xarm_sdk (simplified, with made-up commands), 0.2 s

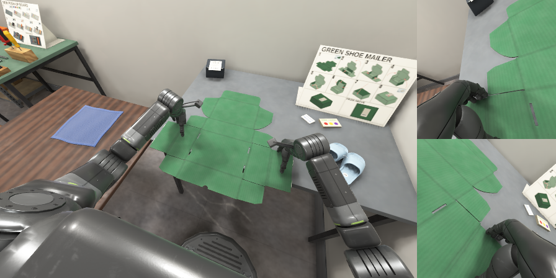R 510 -126 23, -11 -2 -99, 99 13 -11, 94, tips 15 -8 124, 21 100 126, 4 101 125, -12 102 122, -27 98 105. L 526 336 27, -18 -9 -98, -89 -41 20, 84, tips 15 3 124, 22 -96 126, 4 -98 126, -12 -97 122, -28 -97 106. Base. Head 21 51. Camera 62 28 625, 58 22 -79, 35 -94 0
right.set_servo_cartesian([509.5, -126.1, 23.3, -173.5, 0.6, 97.5])
right.set_gripper_position(829)
right.move_thumb(14.8, -7.8, 124.1)
right.move_index(21.1, 100.4, 125.9)
right.move_middle(3.8, 101.3, 125.5)
right.move_ring(-12.4, 102.2, 121.7)
right.move_little(-27.4, 98.4, 105.4)
left.set_servo_cartesian([526.3, 336.3, 26.7, 168.6, -0.4, -65.2])
left.set_gripper_position(747)
left.move_thumb(15.2, 2.7, 124.1)
left.move_index(21.6, -95.6, 125.8)
left.move_middle(4.1, -97.6, 125.8)
left.move_ring(-12.4, -97.2, 121.5)
left.move_little(-28.2, -97.4, 105.9)
base.move(0.0, 0.0, 0.0)
head.move(20.5, 50.9)

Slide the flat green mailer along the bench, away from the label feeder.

right.set_servo_cartesian([514.7, -126.1, 20.6, -173.1, 0.5, 97.5])
right.set_gripper_position(821)
right.move_thumb(15.0, -8.0, 124.0)
right.move_index(21.1, 102.4, 124.9)
right.move_middle(4.1, 101.7, 124.8)
right.move_ring(-12.4, 101.6, 121.7)
right.move_little(-28.1, 101.4, 104.2)
left.set_servo_cartesian([531.3, 336.2, 24.0, 168.1, -0.3, -65.1])
left.set_gripper_position(744)
left.move_thumb(15.3, 2.9, 124.0)
left.move_index(20.6, -96.6, 125.8)
left.move_middle(3.9, -96.2, 125.1)
left.move_ring(-12.5, -97.6, 121.6)
left.move_little(-28.2, -97.8, 105.8)
base.move(-2.6, 0.0, 0.0)
head.move(20.6, 50.8)
